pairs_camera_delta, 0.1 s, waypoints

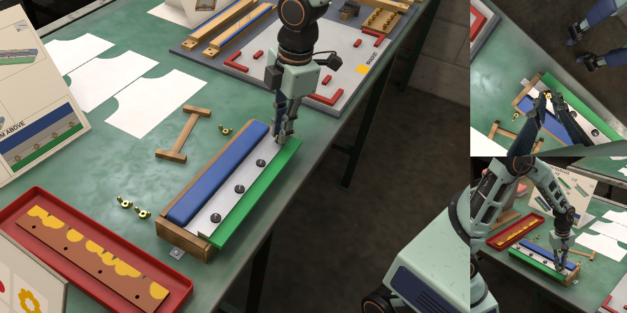R 98 -53 926, -6 71 70, 43 65 -63, 14. Base. Camera 1520, 5 -71 -70

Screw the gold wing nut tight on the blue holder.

position x=+0 y=+0 z=+0 rotation rx=-1.1 ry=+14.5 rz=+14.2 grip=+29 | base forward=+0 left=+0 turn_left=+0.0
